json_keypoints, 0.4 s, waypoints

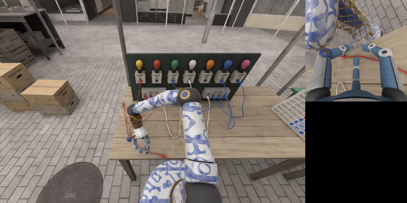R 300 196 66, -62 -26 -74, 63 39 -67, 35, tips 0 -26 147, 22 13 146, -22 13 146. Base. Head 0 46. Camera 21 151 774, 70 0 -72, 0 -100 0
{"arm": {"points": [374.0, 227.6, 155.0, 282.1, 185.1, 84.9, 317.0, 206.6, 47.9], "thumb": [0.0, -26.0, 146.9], "index": [22.0, 12.8, 146.4], "middle": [-22.0, 12.8, 146.4]}, "base": [0.0, 0.0, 0.000], "head": [-0.001, 0.801]}

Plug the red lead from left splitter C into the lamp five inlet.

{"arm": {"points": [368.6, 231.1, 135.7, 305.6, 136.5, 88.4, 323.2, 163.8, 43.1], "index": [21.3, 12.7, 146.3]}, "head": [-0.003, 0.800]}
